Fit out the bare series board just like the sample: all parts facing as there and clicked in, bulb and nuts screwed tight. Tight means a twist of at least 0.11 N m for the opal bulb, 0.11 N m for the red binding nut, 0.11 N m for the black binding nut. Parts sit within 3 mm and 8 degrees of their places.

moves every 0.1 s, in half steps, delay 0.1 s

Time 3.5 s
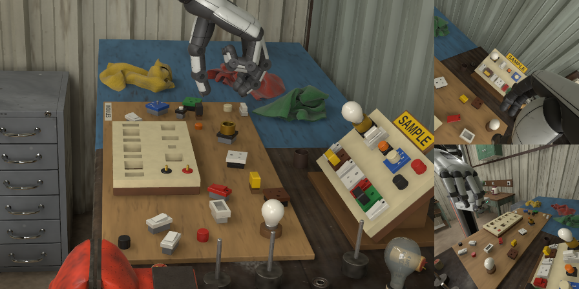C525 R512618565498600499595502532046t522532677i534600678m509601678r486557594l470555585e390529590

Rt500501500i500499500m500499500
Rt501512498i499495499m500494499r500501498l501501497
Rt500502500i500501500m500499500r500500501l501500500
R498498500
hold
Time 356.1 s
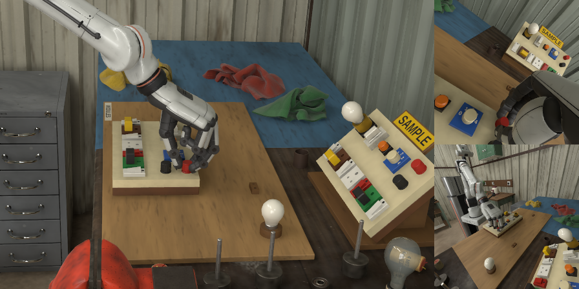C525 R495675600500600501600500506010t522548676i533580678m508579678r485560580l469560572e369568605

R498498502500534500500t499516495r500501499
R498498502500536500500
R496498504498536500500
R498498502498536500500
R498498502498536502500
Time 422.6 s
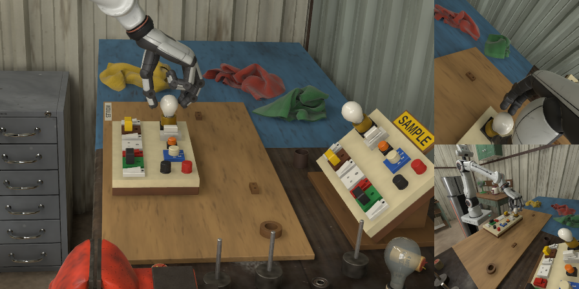C525 R481663660500600499592501540053t522529677i533604678m509603678r486557594l470555584e360566609

R500498498504456500500
R502498498502454500500
R500496500502454502500
R500496498502452502500
R500498498502444502500
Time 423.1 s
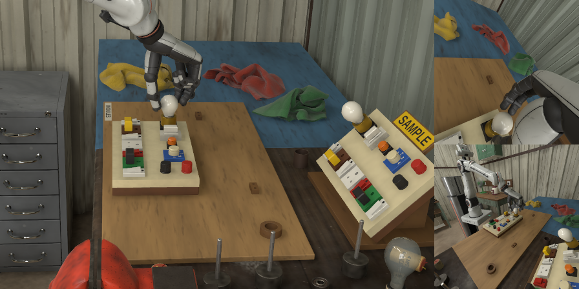C525 R481663659500600499567501574053t522529677i533604678m509603678r486557594l470555584e366567610

R500500500502432502500
R500500500502424502500
R500498498502416502500
R500498498500410502500
R500500500500410504500
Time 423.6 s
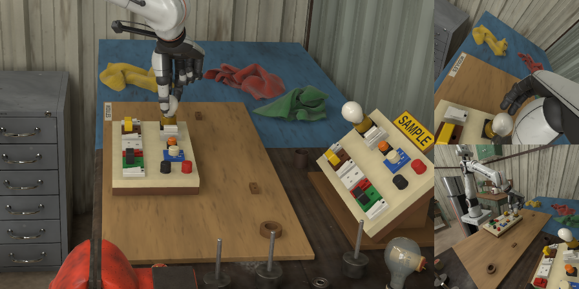C525 R481662659502600500507500600053t522529677i533604678m509603678r486557594l470555584e384572611

R500500500500412506500
R500498498500440506500
R500498500
R498498500498496504500
R498500500498500502500
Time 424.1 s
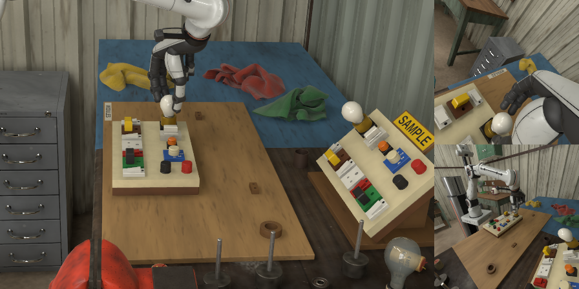C525 R481662660501600501448500585053t522529677i533604678m509603678r486557594l470555584e402581615

hold
hold
Rt500502500i500497500m500499500
Rt500505500i500494500m500495500
R498498498t500505500i500494500
Rt500505500i500494500m500495500
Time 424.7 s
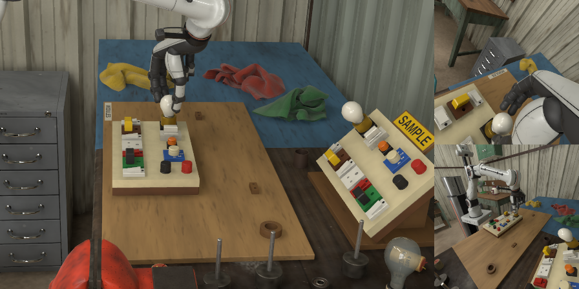C525 R481662660500600500448500585049t522531677i533601678m509602678r486557594l470555584e402582616

Rt500504500i500494500m500495500
Rt500499500i500494500m500495500
Ri500499500m500495500
Rt500505499i500497499m500499499
Rt500511498i500495498m500497498r500500496l500501497
Rt500512498i499494498l501500496
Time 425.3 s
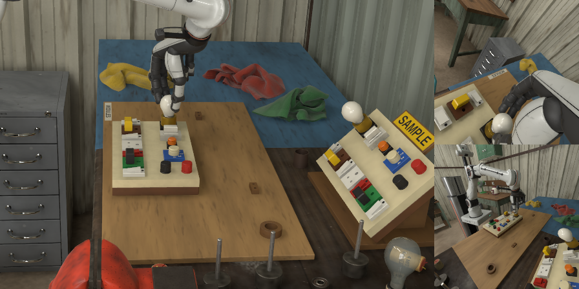C525 R481662660500600500448500585039t522534677i534594678m509595678r486557594l470555584e402582616

Rt500510498m500496499r500500496l501501496
Rr500500496l501501496
Rt501510498r500500496
R500498500m500495499r500501496l500501497
Ri499494499r500501496l500501497
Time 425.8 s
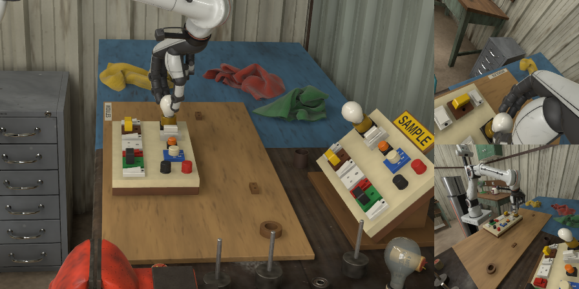C525 R481662660500600500448500586037t521536676i533593678m509595678r486557587l470557578e402582616

Rt501511498r500501496l500501497
Rt501512498i499493499m500495498r499501496l500501497
R500498500500516500500t501514497i499492498m499494498l500501497
R500498500500536500500r499502498
R498498498500562498500
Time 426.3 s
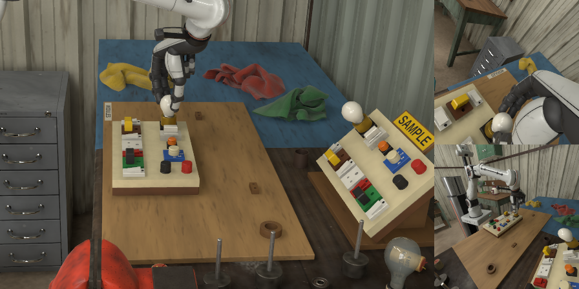C525 R481662660500600500452500588037t522536677i534593678m509594678r486558581l469559573e401581615

R498498498500586498500m500495498r500502499
R498498498502592498500
R498498498502590496500
R498498498500582496500
R496498498500568496500
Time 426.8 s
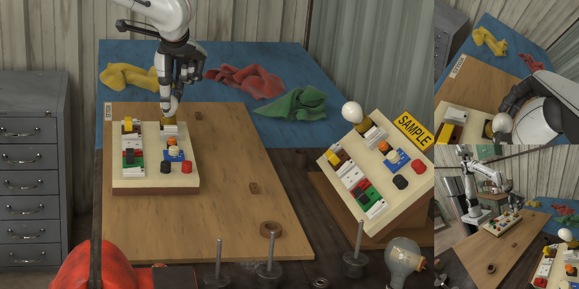C525 R481663660498600500524501597036t522536677i534593678m509594677r486560580l469559572e381571611

R496498498500560496500
R498498498498556496500
R498500498498550496500
R496500498498546496500
R496498498498542498500
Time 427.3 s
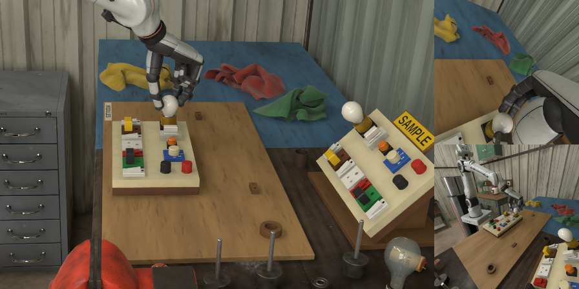C525 R481663659499600500573501568036t521536676i534593678m509594677r486560580l469559572e365567610

R498500498498538498500
R498500498498538498500
R498500498498540500500
R498500500498540500500
R498500500498540500500
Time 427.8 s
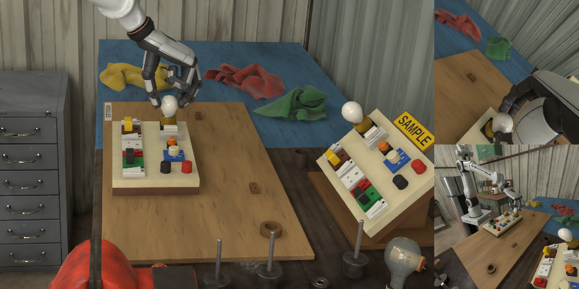C525 R481663659499600501594500535036t521537676i534594678m509594677r486560580l469559572e359566609

R498500498498540500500
R498500498498540500500
R498500498498544500500
R498500498498556500500
R498500498498566500500
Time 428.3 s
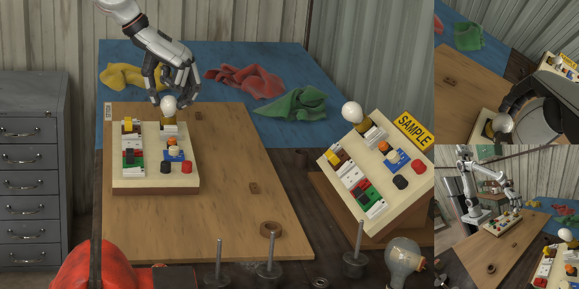C525 R481663659500600501600500496036t521537676i534594678m509594677r486560580l469559572e360566610

R498498500496568502500
R498498500496564502500
R498500500498560502500
R498500498498556502500
R498500498498556502500
